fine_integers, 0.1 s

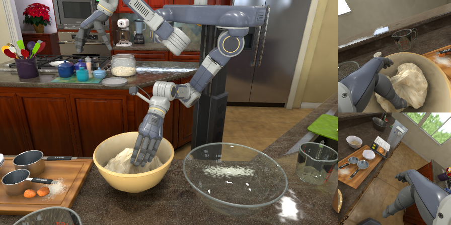R 530 -97 1329, 0 14 -99, 71 -70 -10, 96, tips 15 -12 123, 21 106 124, 4 106 125, -13 107 122, -28 104 102. L 584 216 1039, 38 -16 -91, -66 -74 -14, 96, tips 15 16 120, 21 -111 121, 4 -112 122, -13 -112 119, -27 -107 101. Camera 982 764 1479, -65 -65 -40, -71 70 2
53005,-9739,132879,-27784,-11624,-771,9600,1494,-1202,12307,2112,10564,12424,394,10632,12533,-1255,10667,12163,-2815,10436,10223,58386,21583,103877,28398,-11380,6584,9600,1519,1645,11963,2072,-11070,12120,383,-11209,12229,-1260,-11206,11888,-2732,-10682,10058

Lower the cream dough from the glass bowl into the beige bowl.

52985,-9755,132898,-27781,-11625,-794,9600,1492,-1200,12307,2112,10562,12425,393,10631,12533,-1256,10666,12164,-2816,10434,10224,56892,21599,108502,28397,-11385,6560,9600,1519,2145,11763,2072,-11470,11920,383,-11509,12029,-1260,-11606,11688,-2732,-11082,9758
